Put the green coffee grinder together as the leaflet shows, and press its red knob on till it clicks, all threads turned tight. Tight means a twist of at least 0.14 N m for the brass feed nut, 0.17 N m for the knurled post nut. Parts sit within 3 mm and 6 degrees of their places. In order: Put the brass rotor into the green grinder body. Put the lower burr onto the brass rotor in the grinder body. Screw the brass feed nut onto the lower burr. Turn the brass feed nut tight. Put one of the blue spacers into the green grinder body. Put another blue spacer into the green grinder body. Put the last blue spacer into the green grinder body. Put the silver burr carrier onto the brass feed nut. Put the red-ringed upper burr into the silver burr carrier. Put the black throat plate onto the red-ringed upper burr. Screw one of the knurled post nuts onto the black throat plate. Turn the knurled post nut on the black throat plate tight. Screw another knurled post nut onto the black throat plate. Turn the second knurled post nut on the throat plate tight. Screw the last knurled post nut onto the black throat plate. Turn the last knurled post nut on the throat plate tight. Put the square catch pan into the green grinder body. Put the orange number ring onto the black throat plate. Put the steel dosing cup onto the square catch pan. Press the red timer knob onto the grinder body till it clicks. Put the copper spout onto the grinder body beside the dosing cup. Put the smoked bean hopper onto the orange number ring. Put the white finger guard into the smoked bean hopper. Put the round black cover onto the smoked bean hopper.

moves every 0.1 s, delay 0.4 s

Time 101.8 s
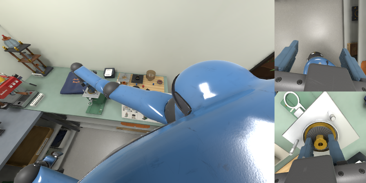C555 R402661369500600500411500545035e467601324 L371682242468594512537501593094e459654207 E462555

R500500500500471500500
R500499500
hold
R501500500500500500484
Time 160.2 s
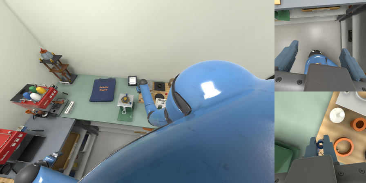C555 R506706395490596525588497548017e529650302 L371682242468594512537501593094e459654207 E462555

R479475482498483501500
R479477482498482501500
R479479482499482501500
R478480481500482501500
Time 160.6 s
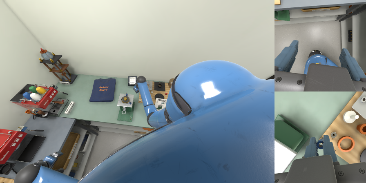C555 R497694387485597519571497571017e528651300 L371682242468594512537501593094e459654207 E462555

R477481480500482502500
R476483480500482502500
R476485481500482502500
R475486481500482502500
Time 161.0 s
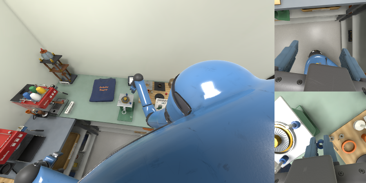C555 R488683379479597512549499587017e527651300 L371682242468594512537501593094e459654207 E462555

R474487481500482502500
R474489481500482503500
R474491481500482503500
R474492481500482503500
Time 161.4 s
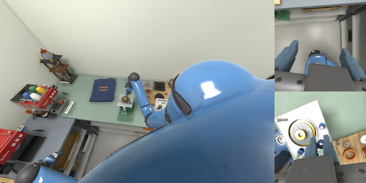C555 R477676370474596506522500597017e524650300 L371682242468594512537501593094e459654207 E462555

R475496482500483503500
R479503484500483503500
R484507488499486502500
R492509493499492501500
